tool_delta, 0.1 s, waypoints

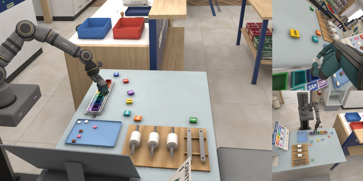R -209 772 1263, 1 100 0, 65 0 -76, 7, tips 15 25 90, 15 51 92, 5 38 52. Base. Camera 1682, -3 51 86, 100 5 0

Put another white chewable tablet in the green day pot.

R521447510500500480493t501505498i501494498m500500500 B499500500
